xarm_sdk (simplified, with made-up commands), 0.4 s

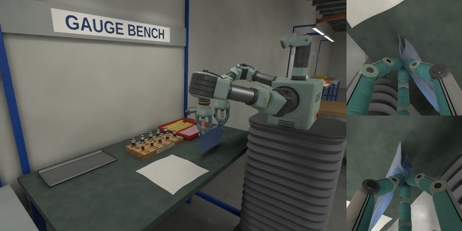R 379 85 1005, 0 0 -100, -100 -2 0, 4, tips 0 -8 147, 8 7 147, -9 7 147. L 373 288 1005, 1 0 -100, 100 2 1, 5, tips 0 9 146, 9 -8 147, -9 -7 147. Base. Camera -192 1156 1372, 64 -72 -26, -75 -67 0
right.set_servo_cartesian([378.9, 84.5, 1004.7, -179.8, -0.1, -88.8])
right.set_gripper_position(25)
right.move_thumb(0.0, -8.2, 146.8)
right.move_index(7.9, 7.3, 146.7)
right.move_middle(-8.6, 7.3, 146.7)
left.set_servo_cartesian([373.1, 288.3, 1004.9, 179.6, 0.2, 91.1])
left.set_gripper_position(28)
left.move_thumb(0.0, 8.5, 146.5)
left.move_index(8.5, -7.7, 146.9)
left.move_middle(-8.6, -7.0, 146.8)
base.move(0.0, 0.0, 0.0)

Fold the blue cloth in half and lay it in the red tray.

right.set_servo_cartesian([395.4, 24.5, 1029.0, -178.7, -0.4, -89.9])
right.set_gripper_position(0)
right.move_thumb(0.0, -2.2, 143.8)
right.move_index(9.0, 4.7, 146.4)
right.move_middle(-8.0, 4.3, 146.9)
left.set_servo_cartesian([390.6, 228.3, 1028.6, 178.4, 0.5, 90.2])
left.set_gripper_position(0)
left.move_thumb(0.0, 2.2, 142.8)
left.move_index(9.0, -5.0, 146.8)
left.move_middle(-8.0, -5.0, 146.9)
base.move(-0.1, 0.0, 0.0)
